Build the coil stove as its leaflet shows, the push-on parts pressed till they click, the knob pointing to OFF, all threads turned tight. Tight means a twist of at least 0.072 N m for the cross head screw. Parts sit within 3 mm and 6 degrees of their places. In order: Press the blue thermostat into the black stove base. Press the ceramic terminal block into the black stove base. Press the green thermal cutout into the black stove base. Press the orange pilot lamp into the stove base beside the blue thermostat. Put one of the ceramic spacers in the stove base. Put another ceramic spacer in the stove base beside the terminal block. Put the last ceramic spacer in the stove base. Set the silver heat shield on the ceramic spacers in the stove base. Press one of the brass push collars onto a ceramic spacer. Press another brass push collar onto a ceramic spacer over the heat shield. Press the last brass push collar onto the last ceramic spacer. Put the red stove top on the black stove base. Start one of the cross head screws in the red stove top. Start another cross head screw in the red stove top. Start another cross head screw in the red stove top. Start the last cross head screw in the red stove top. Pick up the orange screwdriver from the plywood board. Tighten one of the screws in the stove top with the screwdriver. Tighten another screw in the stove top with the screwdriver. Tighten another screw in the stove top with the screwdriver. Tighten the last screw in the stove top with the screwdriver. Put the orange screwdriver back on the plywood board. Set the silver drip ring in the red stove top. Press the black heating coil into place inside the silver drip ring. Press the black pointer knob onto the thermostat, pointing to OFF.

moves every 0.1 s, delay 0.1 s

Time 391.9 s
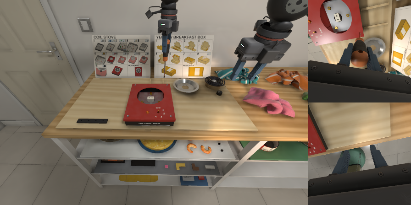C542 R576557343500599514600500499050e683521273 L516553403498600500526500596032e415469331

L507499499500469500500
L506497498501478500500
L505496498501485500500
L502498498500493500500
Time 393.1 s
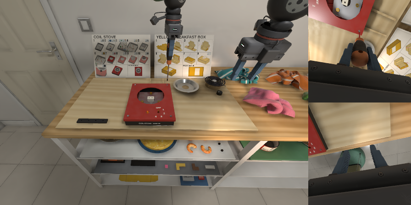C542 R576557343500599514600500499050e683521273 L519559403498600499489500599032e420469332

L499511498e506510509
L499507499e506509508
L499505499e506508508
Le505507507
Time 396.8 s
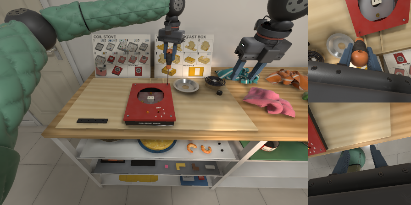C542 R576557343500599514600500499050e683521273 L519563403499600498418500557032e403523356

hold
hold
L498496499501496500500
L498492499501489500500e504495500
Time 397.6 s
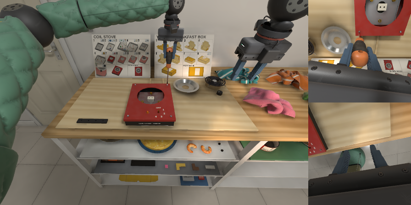C542 R576557343500599514600500499050e683521272 L519561402500600498400500503032e402517354

L498499499500441500500e504490498
L499498499500442500500
L499498499500441500500e504488497
L499498498500442500500
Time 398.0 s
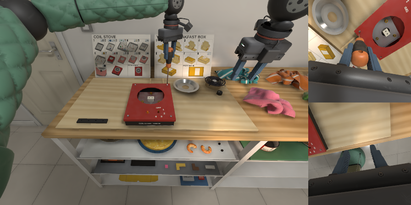C542 R576557343500599514600500499050e683521272 L519562402501600499432500426032e402512352

L498498498500442500500e506486497
L498499498500441500500
L499497499500442500500e508484496
L499498499500442500500
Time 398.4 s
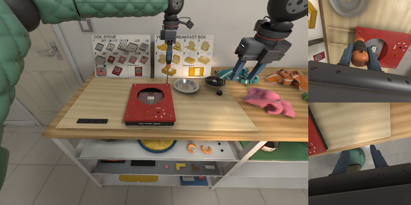C542 R576557343500599514600500499050e684521272 L519562402502600500510500400032e402505350

L499498499500441500500e510483495
L499499498500442500500
L500498498500442500500e512483495
L499498499500441500500e513481494
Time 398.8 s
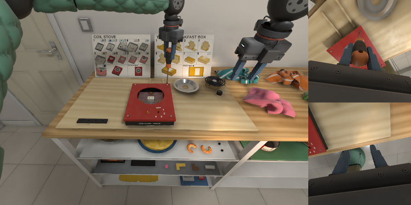C542 R576557343500599514600500499050e683521273 L519562402500600501581500442032e404496346

L499498499500441500500
L499498499500440500500e515482494
L499498499501442500500
L499498499501440500500e518480492
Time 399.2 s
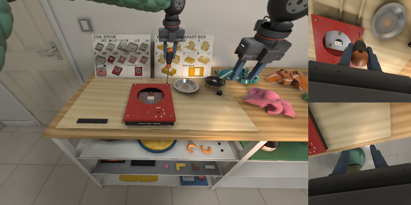C542 R576557343500599514600500499050e683521273 L519562402499600501597501524032e409486342

L499499498500440500500e519480492
L499498499500439500500
L499499499500445500500e520484493
L498503499
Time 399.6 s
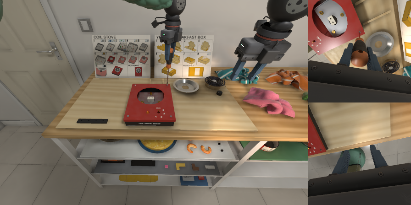C542 R576557343500599514600500499050e683521273 L519562402498600500546501589032e415476337

L499505499501501500500
L498505499501530500500e497520514
L498502499500551500500e492527517
L498502499500560500500
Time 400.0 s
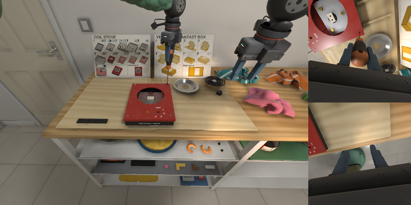C542 R576557343500599514600500499050e683521273 L519564402499600502572500570032e412480339

L498502499500561500500e491532518
L498502499500562500500
L498502499500559500500e495529516
L498502499500559500500
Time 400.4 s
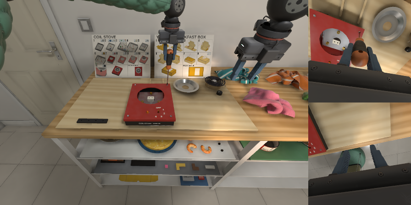C542 R576557343500599514600500499050e683521273 L519564402500600502599500490032e406491344

L498501499500559501500e498528514
L498501499500560501500e499528513
L498502500500560501500e500527513
L498501500500559500500e502526513
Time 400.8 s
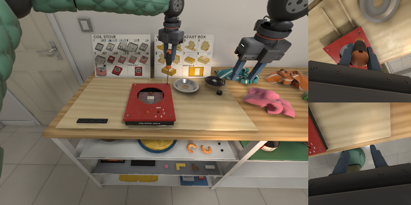C542 R576557343500599514600500499050e683521273 L519563402502600501558500419032e403500348

L498501499500559500500
L498501499501560500500e503525511
L498501499501559501500
L498501500500560501500e505522510
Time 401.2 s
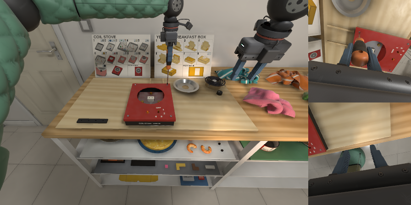C542 R576557343500599514600500499050e683521273 L519563402502600500478500402032e402508351

L498501500500560500500
L498501499500559500500e506520509
L498501499501559500500
L498501499501559500500e506517507
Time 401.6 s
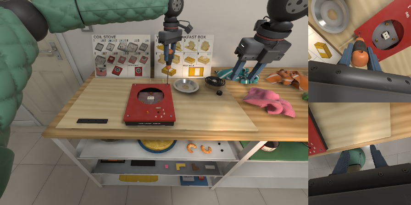C542 R576557343500599514600500499050e683521273 L519564402501600498412500452032e402515354

L498502499500560500500
L499502499500559500500e507517507
L499501499500560500500
L498501499500553500500e507515506
